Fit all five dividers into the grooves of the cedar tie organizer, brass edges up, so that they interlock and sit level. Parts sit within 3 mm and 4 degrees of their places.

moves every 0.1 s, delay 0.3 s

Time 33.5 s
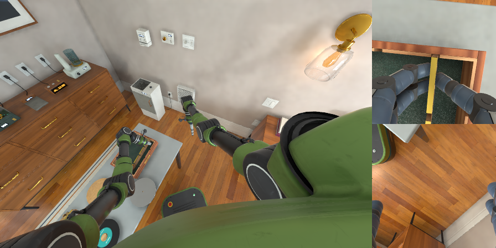C557 R504715386500600500467500594126t500425646i512574647m488574647e525628326 L421726356508594533591507459000t500507644i512490647m488491647e429646266

L502504501497500502500
L501504501
L501504500498500501500
L501503500497500501500
L501503500497500501500
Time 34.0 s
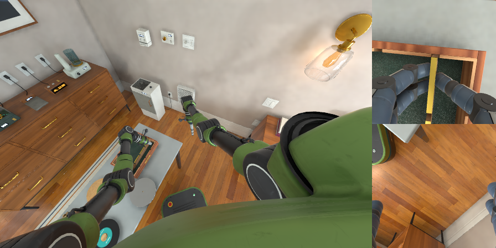C557 R504715386500600500467500594126t500425646i512574647m488574647e525628326 L421729356506595530591507459000t500507644i512490647m488491647e428644270

L501503501497500501500
L501503500498501501500
L501502500498501501500
L501501500498500501500
L501501499
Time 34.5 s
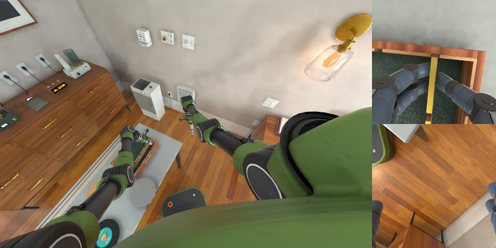C557 R504715386500600500467500594126t500425646i512574647m488574647e525628326 L421732357505596526591507458000t500507644i512490647m488491647e427641274

L501500499499500501500
L501499499500500502500
L501499498501500503500
L501499498502500504500
L501499498503500505500
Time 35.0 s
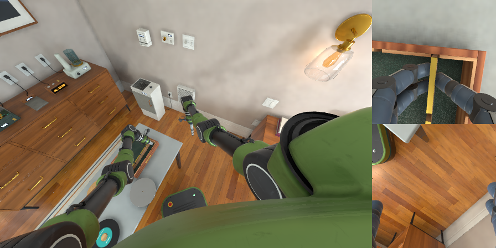C557 R504715386500600500467500594126t500425646i512574647m488574647e525628326 L422733358503597524590507458000t500507644i512490647m488491647e427639277

L501499498502500504500
hold
hold
hold
L500499499501500500500
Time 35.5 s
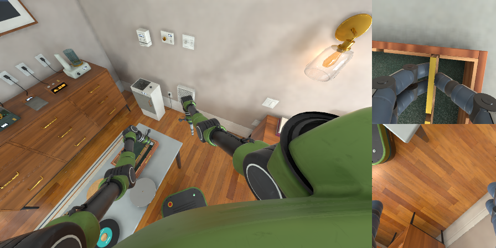C557 R504715386500600500467500594126t500425646i512574647m488574647e525628326 L422733358498596527590514459000t500507644i512490647m488491647e429642274

L500500499502500499500
L500501498503500499500
L500502498503500499500
L500503498503500499500
L500503499
L500504498
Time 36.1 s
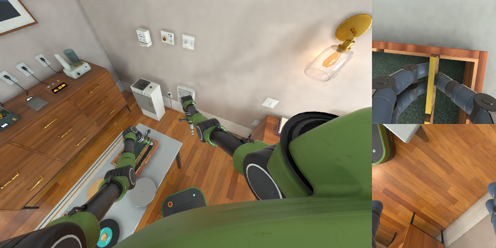C557 R504715386500600500467500594126t500425646i512574647m488574647e525628326 L422733358499596529590514459000t500507643i512490647m488491647e429643273

L500504499
L500504499
L500503499
L501503498
L501503499
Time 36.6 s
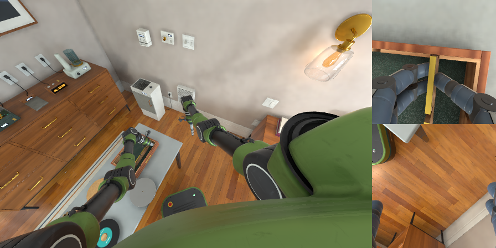C557 R504715386500600500467500594126t500425646i512574647m488574647e525628326 L422736358499595531590514459000t500507643i512490647m488491647e429643272

hold
L500501499
hold
L500499498500500500500
hold
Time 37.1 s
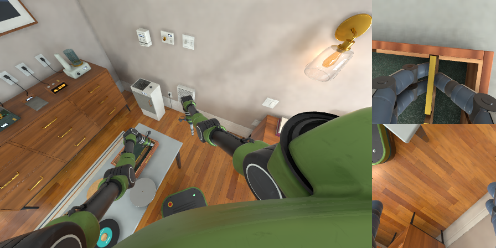C557 R504715386500600500467500594126t500425646i512574647m488574647e525628326 L422737358499595531590514459000t500507643i512490647m488491647e429642274

L500501499t500482490i500518492m500516493
L500501499t500491496i500508497m500507497
L500499499t500501500i500499500m500499500
Lt500502500i500498500m500498500
L500497499t500503500i500497500m500498500
L500489497t500503500i500497500m500497500
L498478494499500501500
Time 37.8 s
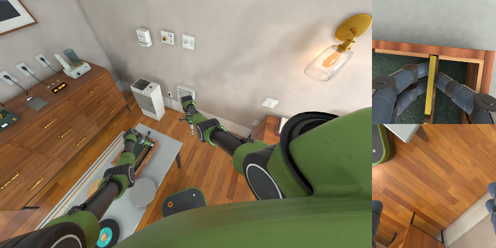C557 R504715386500600500467500594126t500425646i512574647m488574647e525628326 L422738358499595531590514459002t500508644i512489648m488489647e428641274

L493472482497500502500i500498499
L486474468493499504500t500502501i500499499
L479481454490499506500t500503501i500500499m500500499
L474487446489499507500
L473492445489499507500t500502501
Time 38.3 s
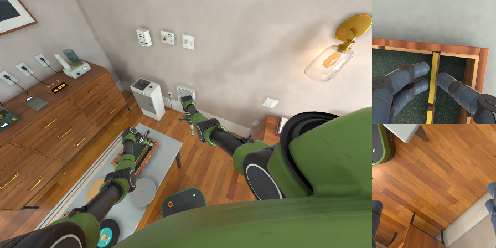C557 R504715386500600500467500594126t500425646i512574647m488574647e525628326 L420731355498596529590514459009t500512644i512485647m488486647e430646266

L475495448489498507500
L479497456490498506500
L483499464491499505500
L489499476
L495500487497500502500
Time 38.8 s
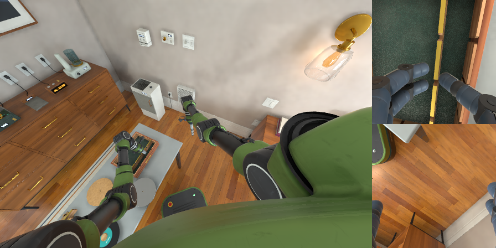C557 R504715386500600500467500594126t500425646i512574647m488574647e525628326 L410726333488598514589516458012t500515645i512485647m488486646e432651253

hold
hold
hold
L492495489501500501500
L483490477502500502500
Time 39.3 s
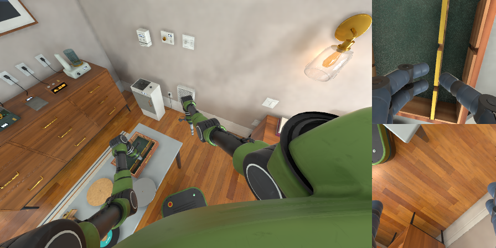C557 R504715386500600500467500594126t500425646i512574647m488574647e525628326 L406726325485599508589517458012t500515645i512485647m488486646e433652250

L471490462504500504500
L463492453507500505500
L457496446507500507500
L454498443506500507500
L454499442503499507500
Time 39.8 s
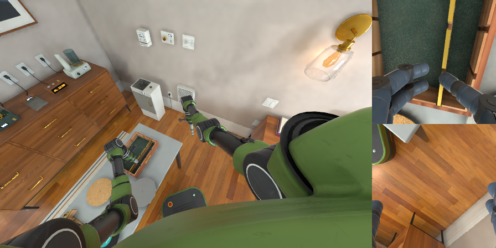C557 R504715386500600500467500594126t500425646i512574647m488574647e525628326 L397723314481598512588522459012t500515645i512485647m488486646e435654240

L453500442501499507500
L453500443500499506500
L452500443499500505500
L452499442498500504500
L452499442498499504500
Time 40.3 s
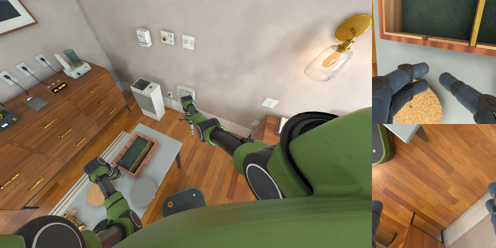C557 R504715386500600500467500594126t500425646i512574647m488574647e525628327 L379723293473595517586532461012t500515645i512485647m488486646e440655230

L452499442498499504500
L451499442497499503500
L451499442
L451499442497500501500
L451499442497500500500
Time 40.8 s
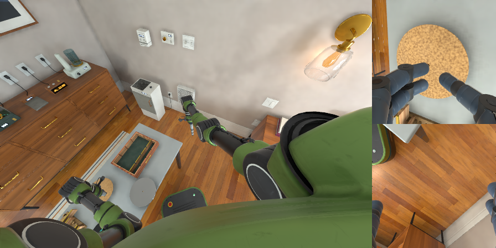C557 R504715386500600500467500594126t500425646i512574647m488574647e525628327 L357723265468593516585536461012t500515645i512485647m488486646e439655229

L451499442497500499500
L451499442498499498500
L451499442499499497500
L451499442
L452499442499500498500
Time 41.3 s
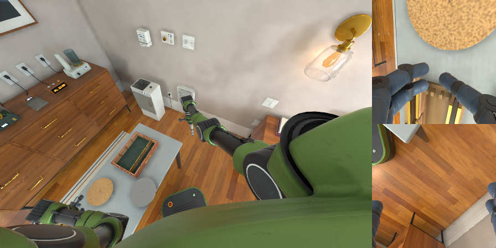C557 R504715386500600500467500594126t500425646i512574647m488574647e525628327 L336723240469594513585534460012t500515645i512485647m488486646e423653230

L456500445500500499500
L460502450
L468506460
L476509471
L487507483
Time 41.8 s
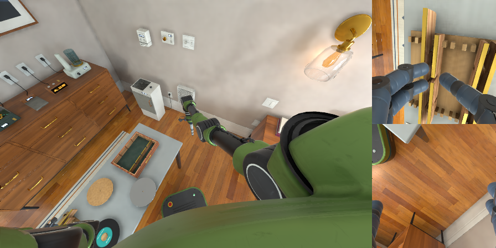C557 R505715386500600500467500594126t500425646i512574647m488574647e526628327 L318723218472595513586531460012t500515645i512485647m488486646e405647225

L495503492
L500500497500500501500
hold
L502499500
hold
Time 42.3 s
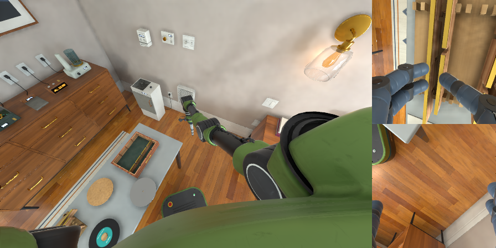C557 R505715387500600500467500594126t500425646i512574647m488574647e526628327 L310726208472595513586531460012t500515645i512485647m488486646e391639220

hold
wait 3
L502498500
hold
hold
hold
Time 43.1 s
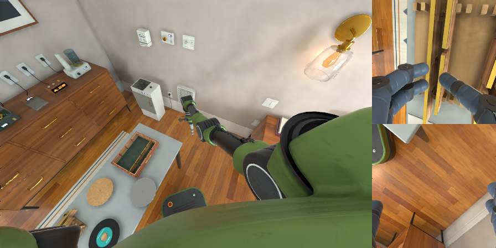C557 R505715386500600500467500594126t500425646i512574647m488574647e526628327 L309726208471595513586532460012t500515645i512485647m488486646e391640220

L503505498
L505512497500499500500
L505517497
L504517498
L503515498
L502512499
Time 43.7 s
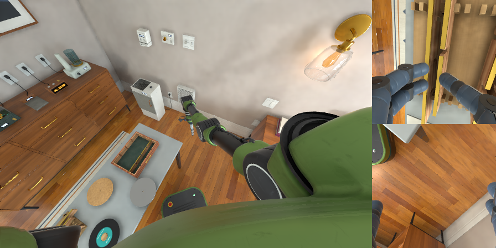C557 R505715386500600500467500594126t500425646i512574647m488574647e526628327 L310728208471595513586532460012t500515645i512485647m488486646e391640219

L502509499
L502507499
L503506499
L504505498
hold
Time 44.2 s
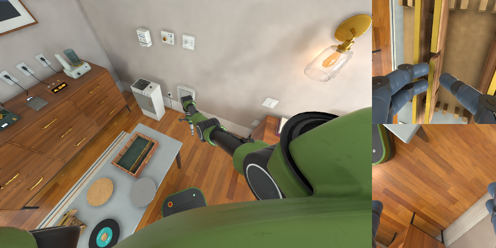C557 R505715386500600500467500594126t500425646i512574647m488574647e526628327 L311735208471595513586532461013t500515645i512485647m488486646e388637219

Lt500496500i500504500m500504500
Lt500495500i500505500
L500499500t500495500i500505500m500504500
Lt500495500i500505500m500505500
Lt500499500i500505500
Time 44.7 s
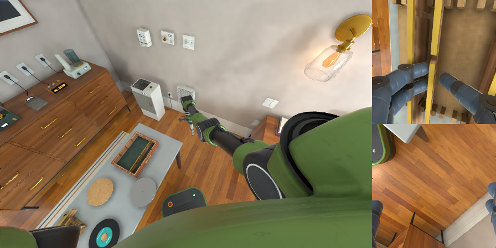C557 R505715386500600500467500594126t500425646i512574647m488574647e526628327 L311737207471595513586532461011t500514646i512486647m488487646e387637218

Lt500495498i500504499m500503499
Lt500487493i500509495m500509495
Lt500479488i500515492m500515492
Lt500478487i500517491m500516492
Lt500479488
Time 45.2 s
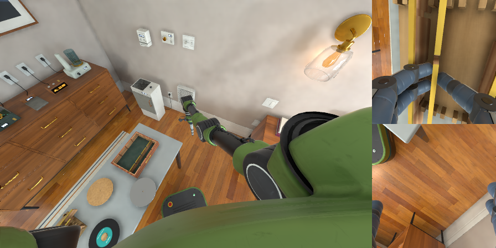C557 R505715386500600500467500594126t500425646i512574647m488574647e526628327 L311737207471595513586532461003t500511646i512491647m488491647e387636218

L502496500t500480489
L502484500m500517492
L502470501
L505455505500498501500
L511448513500496502500
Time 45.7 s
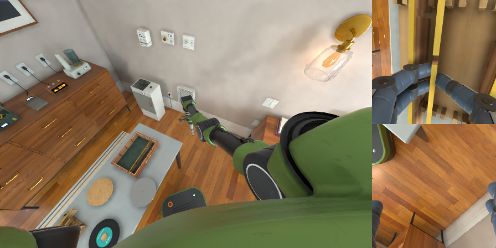C557 R505715386500600500467500594126t500425646i512574647m488574647e526628327 L311737207471595513586532461000t500508644i512491646m488491646e388637219

L523455530500491504500
L533468546501486506500
L541483558502483506500
L544492562503482506500
L544497563504481504500
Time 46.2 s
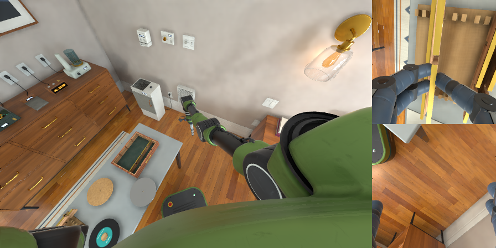C557 R505715387500600500467500594126t500425646i512574647m488574647e526628327 L314720212469594511587533465000t500508644i512491646m488491646e401645222

L544500562506481502500
L543500562506481499500
L544500562507481498500
L543500563506481496500
L543500563506481495500
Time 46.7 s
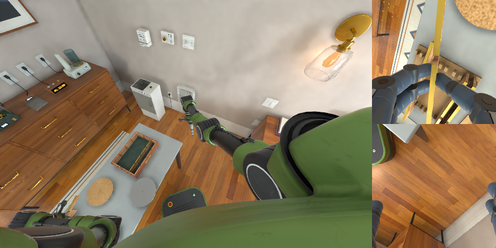C557 R504715386500600500467500594126t500425646i512574647m488574647e525628327 L332716240459591504591541493000t500508644i512491646m488491646e426654229

L543500563505481492500
L542500563504481491500
L543500563502481490500
L542500563501481490500
L543500563501481491500
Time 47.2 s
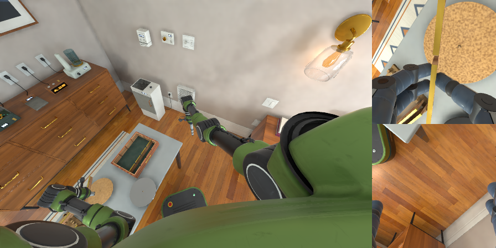C557 R504715386500600500467500594126t500425646i512574647m488574647e525628327 L350716267465594499591534522000t500508644i512491646m488491646e434655231

L543500563501481494500
L543500563502481496500
L543500562503481497500
L543499563503480498500t500481490i500518491
L543500563503480498500
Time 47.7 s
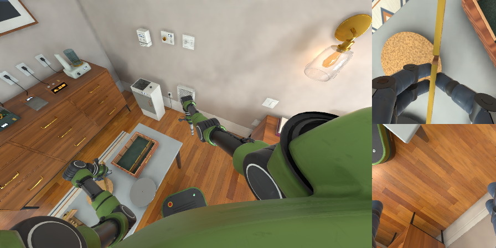C557 R504715386500600500467500594126t500425646i512574647m488574647e525628327 L366716292477597492586524545000t500508644i512491646m488491646e433655235

L544500563503480499500
L543500563504481499500
L543500563504481499500
L542500562504481499500
L541501558503482499500
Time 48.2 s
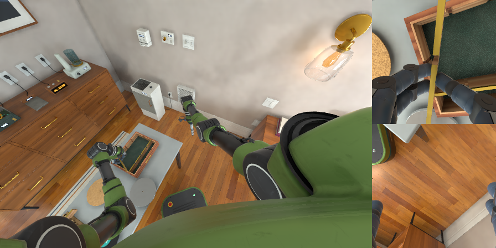C557 R504715386500600500467500594126t500425646i512574647m488574647e525628326 L386716322482598488568521571000t500508644i512491646m488491646e432653245

L537503553503483500500
L530507543503487500500
L522510531503490500500
L513508517
hold
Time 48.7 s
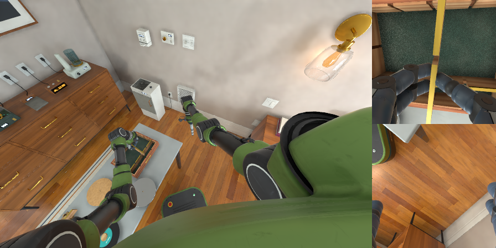C557 R504715386500600500467500594126t500425646i512574647m488574647e525628326 L403717347486598487546518587000t500508644i512491646m488491646e432649259

L502500501
hold
hold
hold
hold
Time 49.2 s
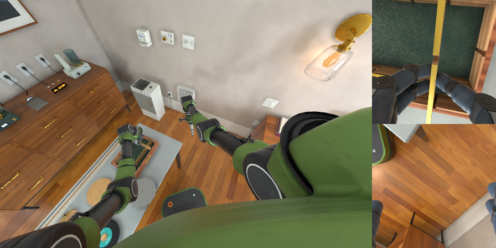C557 R504715386500600500467500594126t500425646i512574647m488574647e525628326 L407720353487598488541516590000t500508644i512491646m488491646e432648262

L499500499
hold
hold
hold
hold
L500499499502500499500
